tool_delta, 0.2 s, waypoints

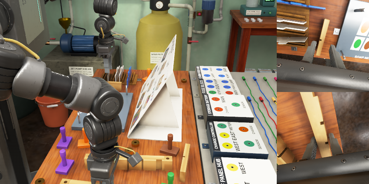R -91 597 584, 0 100 -1, -16 -1 -99, 31. L -147 515 1253, 1 100 0, -18 0 -98, 34. Base. Camera 624, -1 45 89, 100 2 0

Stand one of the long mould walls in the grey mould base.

R500500500500500500469 L500500500 B500500500
